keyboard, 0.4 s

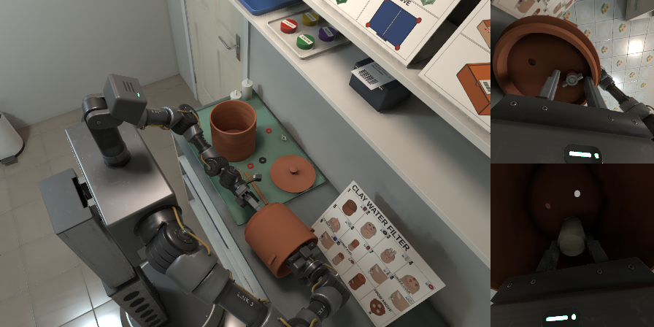R 150 1163 516, -60 8 80, -80 -12 -59, 51. L 76 1173 617, 60 -7 -80, -33 -93 -17, 47. Base. Camera 1317, 1 81 58, 100 -1 0

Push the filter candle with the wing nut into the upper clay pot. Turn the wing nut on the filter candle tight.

R> f1 s1 i26 q4 l35 x10 L> f1 k26 e3 j35
